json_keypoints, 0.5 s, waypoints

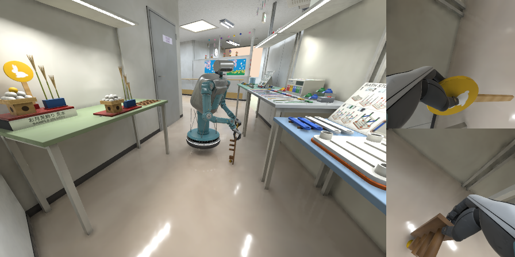R 485 -73 333, -10 -1 -99, 97 20 -10, 6, tips 15 32 124, 21 53 125, 4 54 124. L 372 312 347, -9 46 -88, -99 -16 2, 3, tips 14 -35 124, 19 -53 126, 3 -54 125. Base. Camera 914 -1540 1036, -54 76 -37, 82 57 -1
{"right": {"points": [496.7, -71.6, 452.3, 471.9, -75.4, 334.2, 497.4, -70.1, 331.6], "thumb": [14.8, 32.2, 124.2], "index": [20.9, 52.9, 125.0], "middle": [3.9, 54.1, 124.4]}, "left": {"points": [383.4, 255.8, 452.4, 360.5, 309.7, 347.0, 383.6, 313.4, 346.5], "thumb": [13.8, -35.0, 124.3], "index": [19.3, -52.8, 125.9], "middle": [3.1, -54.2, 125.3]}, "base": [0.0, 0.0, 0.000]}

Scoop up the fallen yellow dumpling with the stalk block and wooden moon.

{"right": {"points": [497.0, -71.5, 453.1, 475.0, -74.7, 334.8, 494.5, -70.7, 332.7], "thumb": [19.8, 63.2, 111.2], "index": [18.6, 30.6, 112.9], "middle": [4.9, 48.1, 121.4]}, "left": {"points": [383.3, 255.5, 452.9, 362.1, 309.6, 347.4, 381.9, 312.9, 347.0], "thumb": [15.0, -59.3, 114.5], "index": [19.5, -36.5, 118.9], "middle": [3.9, -47.7, 122.1]}, "base": [-21.7, -5.3, 0.000]}
